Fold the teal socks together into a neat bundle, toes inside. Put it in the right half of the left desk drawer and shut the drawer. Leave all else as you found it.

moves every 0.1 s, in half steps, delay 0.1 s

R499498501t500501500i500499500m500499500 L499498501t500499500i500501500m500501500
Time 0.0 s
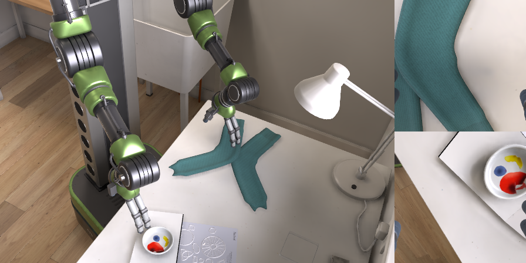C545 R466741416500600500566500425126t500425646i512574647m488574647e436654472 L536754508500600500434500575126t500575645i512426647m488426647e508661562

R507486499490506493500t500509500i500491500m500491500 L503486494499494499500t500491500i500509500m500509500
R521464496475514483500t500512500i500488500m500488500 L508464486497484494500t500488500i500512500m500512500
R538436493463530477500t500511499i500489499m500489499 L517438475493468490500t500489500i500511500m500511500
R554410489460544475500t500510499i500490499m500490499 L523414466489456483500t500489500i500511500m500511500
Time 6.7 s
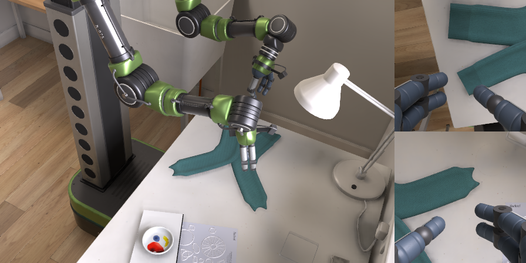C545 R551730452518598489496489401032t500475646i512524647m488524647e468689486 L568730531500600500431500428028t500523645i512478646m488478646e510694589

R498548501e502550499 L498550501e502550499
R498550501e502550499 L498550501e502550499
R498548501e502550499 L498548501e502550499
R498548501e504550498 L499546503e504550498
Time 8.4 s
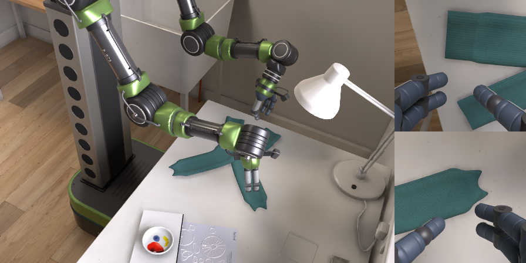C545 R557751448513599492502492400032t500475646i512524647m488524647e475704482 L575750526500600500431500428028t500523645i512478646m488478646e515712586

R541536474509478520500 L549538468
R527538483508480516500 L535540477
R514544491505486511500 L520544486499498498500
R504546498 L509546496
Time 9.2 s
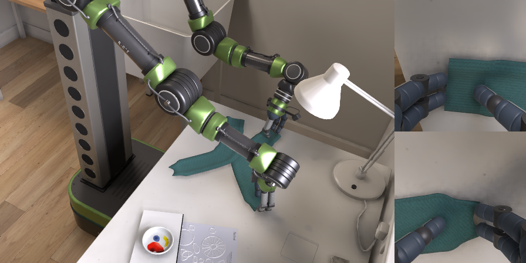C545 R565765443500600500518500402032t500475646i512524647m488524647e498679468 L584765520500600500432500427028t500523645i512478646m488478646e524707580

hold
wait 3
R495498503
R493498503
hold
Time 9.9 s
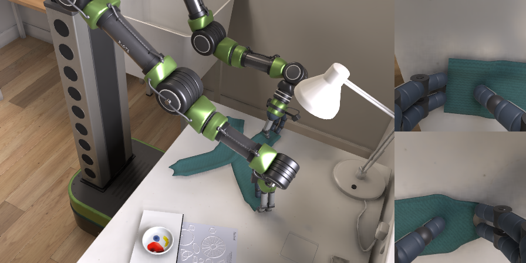C545 R565765443500600500518500402032t500475645i512524647m488524647e498678468 L584765520500600500432500427028t500523645i512478646m488478646e524707580

hold
hold
R497500504 L498502501
R497504504 L498506501
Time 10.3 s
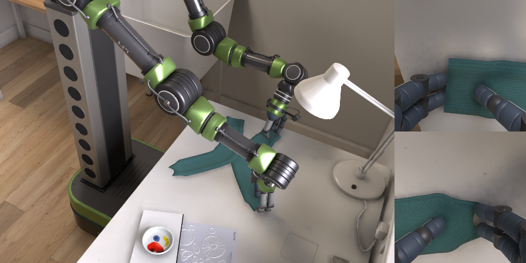C545 R564765443500600500518500402032t500475645i512524647m488524647e498679468 L584765520500600500432500427028t500523645i512478646m488478646e524707580

hold
hold
hold
R495504504t500504500i500495500m500495500 L497504499t500497500i500503500m500503500
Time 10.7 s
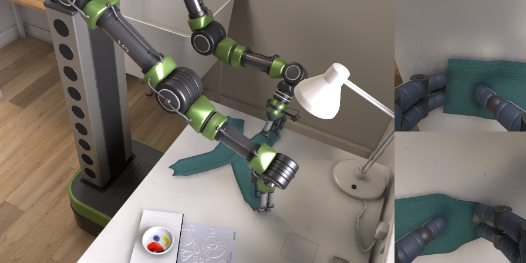C545 R564765443500600500518500402032t500475645i512524647m488524647e499678468 L584766520500600500432500427027t500523645i512478646m488478646e524706580

R494504507m500494500 L495502498t500496500i500504500m500504500
R494502510t500504500i500495500m500494500 L494502496
R494502511t500504500i500495500m500494500 L494502496t500496500i500504500m500504500
R494502511t500504500i500495500m500494499 L494502496i500504500m500504500
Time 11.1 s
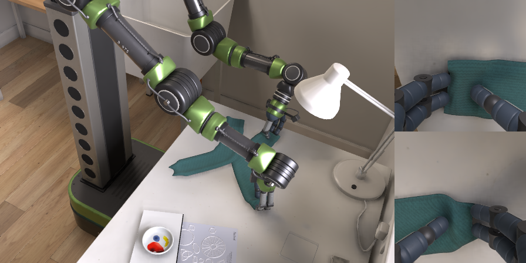C545 R564765444500600500518500402023t500479645i512519646m488518647e498679469 L584766519500600500432500427020t500519645i512482646m488482646e524707580

R494502511t500504500i500495500m500494499 L494502496t500497501i500504501m500504501
R494502511t500504501i500495500m500495500 L493502494t500497501i500504501m500504501
R494502511t500504500i500496500m500496500 L493502494t500497501i500505500m500505500
R494502511t500504500i500496500m500496500 L493502494t500496500i500506499m500506499
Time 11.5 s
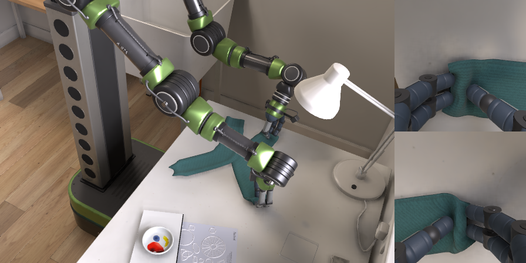C545 R564765445500600500518500402011t500485645i512513646m488512647e496682470 L583765518500600500432500427011t500514645i512486647m488486647e523707580

R494502511t500504500i500496500m500495500 L494504496t500496500i500506499m500506499
Rt500503501i500496500m500495500 L495502498t500496501i500505500m500505500
R495502509t500503501i500496500m500495500 L496502500t500497501i500505500m500505500
Rt500504501i500496501m500495500 Lt500496500i500505500m500505500
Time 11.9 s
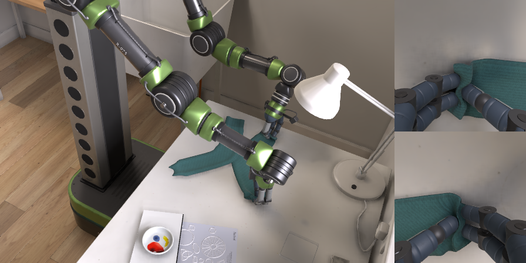C545 R564765446500600500517500402001t500490645i512509646m488507647e495684471 L582765517500600500432500427001t500510645i512492647m488491647e523707579

Rt500504500i500495500m500495500 Lt500495500i500506500m500506500
Rt500505500i500495500m500494499 Lt500499500i500506500m500506500
R496500502t500500499i500494500 L499500503t500495498i500505498m500505498
R496480502t500505497i500496498m500494497 L499480503t500485493i500513494m500513494
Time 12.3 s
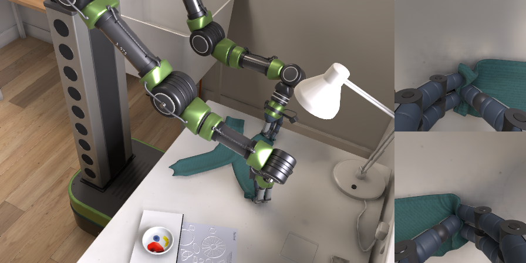C545 R564765447500600500518500402000t500492646i512506647m488505648e495684472 L582765517500600500432500427000t500509646i512494648m488495648e523707579

R497454504500502500500t500514493i500490495m500487494 L498454501t500477488i500518490m500518490
R499422503496510495500t500522489i500485492m500482491 L498424501t500476486i500520489m500519489
R495406504494520492500t500524487i500483491m500480490 L496408502
R493410503491524486500 L497410504m500519490
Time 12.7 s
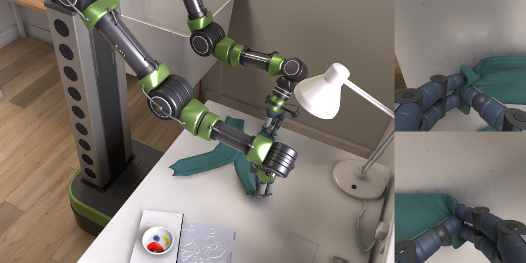C545 R564757447501600499514498401000t500492645i512503646m488504647e492688473 L582757517500600500432500427000t500507646i512495647m488495647e523707580

R493424503491522482500i500484491 L499424503t500477487
R496452502493516486500 L500452500
hold
L498494501
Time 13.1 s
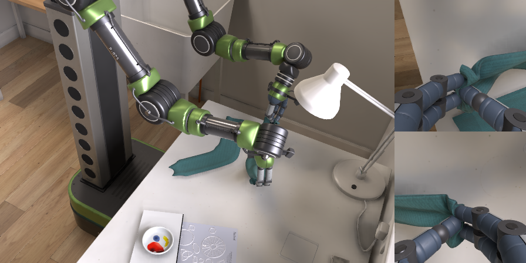C545 R563745447510599493502493400000t500493645i512503646m488504648e484697477 L582745517500600500432500427000t500507646i512495647m488495647e524706579

hold
R499498503
hold
hold
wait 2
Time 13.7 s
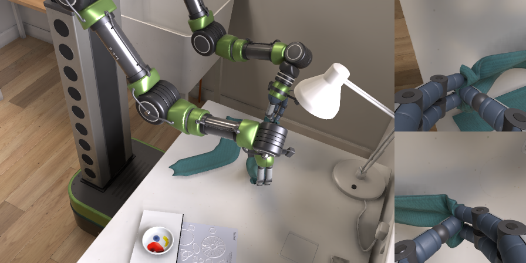C545 R563745447510599493501493400000t500493645i512503646m488504648e484697478 L582745517500600500432500427000t500507646i512495647m488495647e524706579

hold
R493494503503498488500 L497494499491510500500
R487488506506496475500 L495488498480520500500
R476482509509492463500 L494480496470532501500
R470476512510486456500 L491476495460538499500
R465472514511482448500 L491472495448540493500
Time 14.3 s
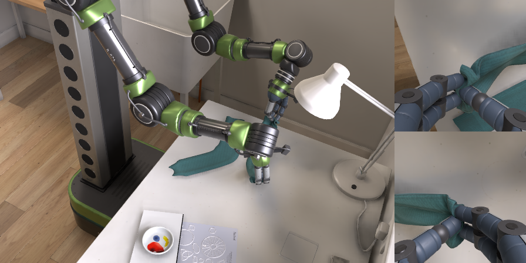C545 R562743448522598496503496400000t500493645i512503646m488504648e478701479 L581743516499600491425493434000t500507646i512495647m488495647e524706580

R463470515511476444500 L490470494439538489500
R459470517505472440500 L488468493435538480500
R458472518496468440500 L487470491435540471500
R457476520484464441500 L487476491442542457500
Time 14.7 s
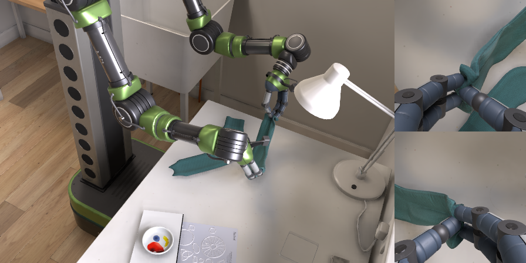C545 R557738451552585507515499401000t500493645i512503646m488504648e464709483 L580738514499591458411480459000t500507645i512495647m488495647e522709585

R459480521472460445500 L486478489448544445500i500519490
R461484521458456449500 L488484488457550432500
R462488518448452451500 L488488488464554424500
R465490519442448457500 L488490488472560416500
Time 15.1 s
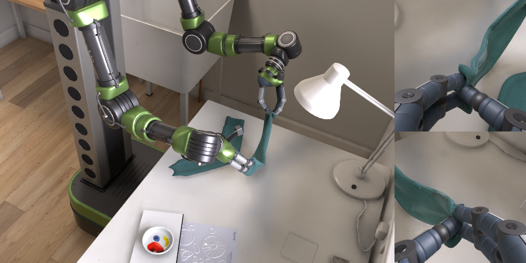C545 R550734454576564511534476409000t500493645i512502646m488504648e452714490 L578734512509571430401501489000t500507645i512495647m488495647e515712590

R466492518438446463500 L488492488477566414500
R466494518437444470500 L490494487483572413500
R467496515437442474500 L491494486490576414500
R469496514438440481500 L491496486499580419500
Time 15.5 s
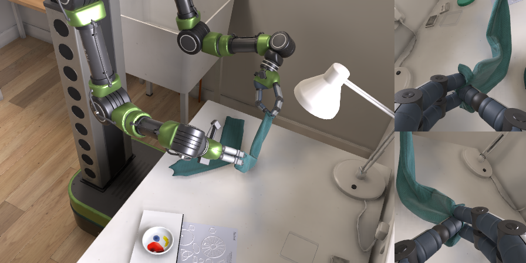C545 R544732457585549517548438439000t500493645i512502646m488504648e446716495 L576732509511553416416551521000t500507645i512495647m488495647e511714592

R471496514440438484500 L491496486506580424500
R470498516443440491500 L492498488512578432500
R470502516447444496500 L489502490516576440500
R467508520453450500500m500480489 L488506497518566449500
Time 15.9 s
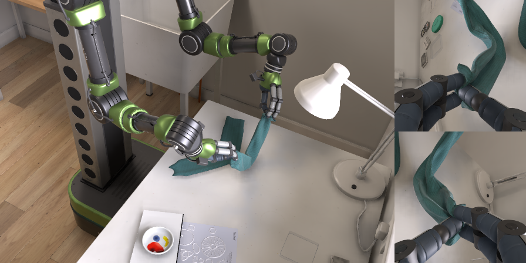C545 R539732460582549530555418485000t500493645i512502646m488504648e444717497 L575732507494553416466579552000t500507645i512495647m488495647e513712588

R466514521462456504500 L482514504519556460500
R455528526469466510500 L474528519519540471500
R447542529476478516500 L463542535521526479500
R439556535482488522500 L455556550522514485500
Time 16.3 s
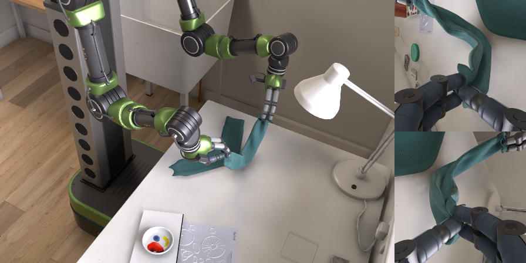C545 R533735463571559538555420521000t500494645i512502645m488504648e442717500 L572735507481565427508575565000t500507645i512496647m488495647e514711585

R436558539485494525500 L452558558524506489500
R436558539488498526500 L453560560523502492500
R437556536489500523500 L453556560522500494500
R439554535489500523500 L455554559522498494500
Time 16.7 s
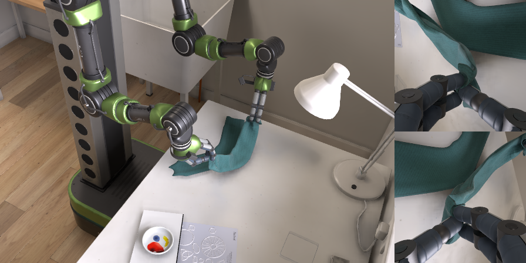C545 R522745469560572535564430532000t500494645i512502645m488504648e435718507 L564745516482576438518565574000t500507645i512496647m488495647e506715589

R441552534491500522500 L456552556522498494500
R447550529491500522500 L459550550522500496500
R456550523492500521500 L467550542522500499500
R469550514494500520500 L479550530522500501500
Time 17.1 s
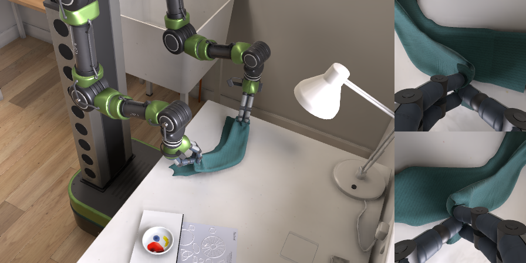C545 R511755475550581530573442536000t500494645i512502646m488504648e427718512 L557755526485584448520554582000t500507645i512496647m488495647e497717596

R482548509496500520500t500521488 L488548517521498501500
R491532504 L494532507514498502500
R496516502499500507500 L497516504
hold
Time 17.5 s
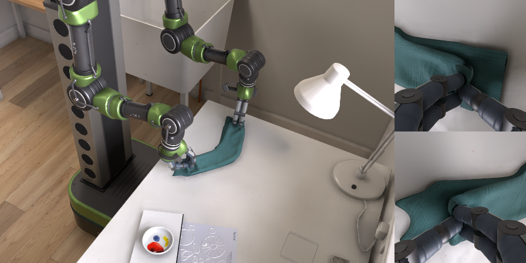C545 R507763477540587528579452537000t500494645i512502646m488504648e426718513 L554763531485590458519544588000t500507645i512496647m488495647e496717596

hold
hold
hold
hold
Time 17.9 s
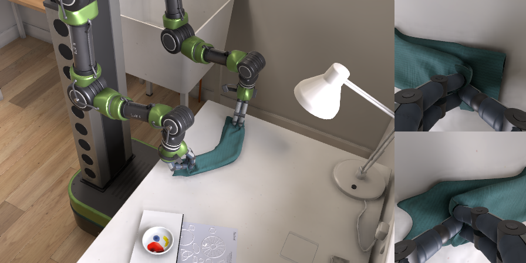C545 R507764477539588528580452537000t500494645i512502646m488504648e426718512 L554764531485590459518543588000t500507645i512496647m488495647e496717596

L500500500
R500500500
hold
L500498500
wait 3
R497498499t500517490i500489494m500484491 L499498503t500481490i500515492m500515492
R495496498t500500497i500505499m500502497 L500496504t500498496i500499497m500499497
R493496499t500485501i500518501m500518500 L499496507499500498500t500517500i500480499m500480499
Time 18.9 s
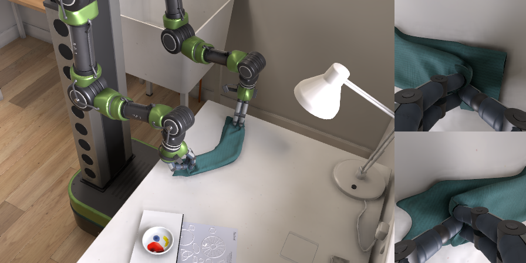C545 R507764476539588528580452537000t500494645i512502646m488504648e426718512 L554764531485590459518543588000t500507645i512495647m488495647e496717596

R493496499t500478502i500524502m500522500 L499494507498500496500t500524501i500475500m500475500
R493494499t500474502i500522501m500521500 L500494509t500524502i500478501
R493494499i500517500m500516499 L502494508497502499500t500513500m500488500
R493496499499500498500t500485501m500509500 L502496508t500507500
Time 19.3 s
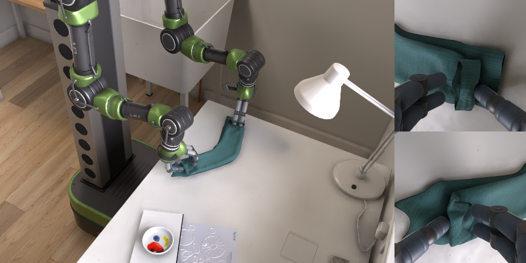C545 R506763476539588528580452537029t500477645i512523647m488524647e426718513 L554763532486590458519544588035t500526645i512474647m488474647e495717597

R492498497498500496500t500488500i500505500 L501498506t500505500
R492498497t500488500 L499496507499500498500t500505501
R492496497t500489501 L499492507
R495478498498504492500 L500474504493496494500
